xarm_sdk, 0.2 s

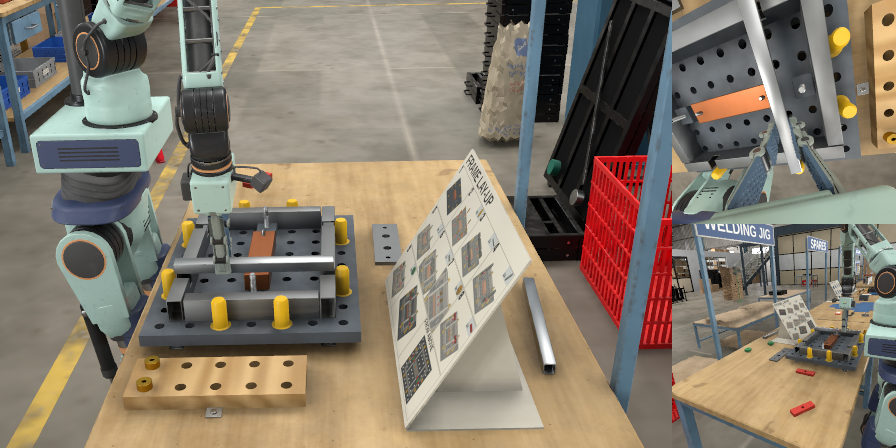R 272 -345 931, 0 18 -98, 0 -98 -18, 19. Base. Camera 465 -1492 1523, 0 91 -42, 100 -1 -2
arm.set_servo_cartesian([272.3, -344.8, 931.4, -169.8, 0.2, 0.2])
arm.set_gripper_position(119)
base.move(0.0, 0.0, 0.0)

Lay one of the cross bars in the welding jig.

arm.set_servo_cartesian([273.4, -345.5, 927.0, -169.9, -0.3, 0.2])
arm.set_gripper_position(49)
base.move(-0.1, -0.2, 0.0)
